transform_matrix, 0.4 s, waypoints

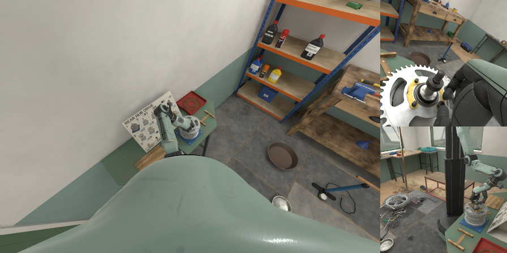R 619 -5 145, 11 -11 -99, -27 -96 8, 5, tips 22 39 128, 24 74 131, 8 52 87, -13 49 77. Base. Head -3 58. Camera 99 -4 992, 53 -3 -85, -5 -100 0
matrix: 0.956 -0.274 0.105 0.619 -0.263 -0.958 -0.111 -0.005 0.131 0.078 -0.988 0.145; gripper: 0.005; thumb: 0.022 0.039 0.128; index: 0.024 0.074 0.131; middle: 0.008 0.052 0.087; ring: -0.013 0.049 0.077
base: 0.000 0.000 0.000
head: -0.055 1.013

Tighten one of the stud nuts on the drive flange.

matrix: 0.956 0.249 0.157 0.619 0.258 -0.965 -0.040 -0.007 0.141 0.079 -0.987 0.141; gripper: 0.004; middle: 0.008 0.052 0.089; ring: -0.013 0.048 0.080
